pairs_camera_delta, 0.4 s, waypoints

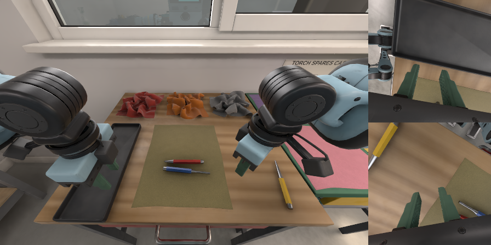R 158 113 330, -1 74 67, -77 43 -48, 31. L -180 127 305, 0 74 67, 1 -67 74, 36. Base. Head 0 42. Camera 1149, 0 -74 -67

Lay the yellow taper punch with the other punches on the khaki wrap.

R: position x=+61 y=+18 z=-11 rotation rx=-0.6 ry=+21.0 rz=+19.0 grip=+2 | L: position x=+0 y=+0 z=+0
